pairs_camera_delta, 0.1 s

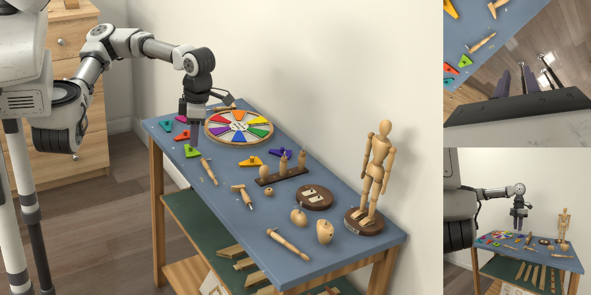R -75 -25 1498, -8 84 54, 4 54 -84, 29. Base. Camera 993, 4 -85 -53

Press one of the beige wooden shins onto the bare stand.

position x=+8 y=-23 z=+50 rotation rx=-0.8 ry=-0.5 rz=-1.1
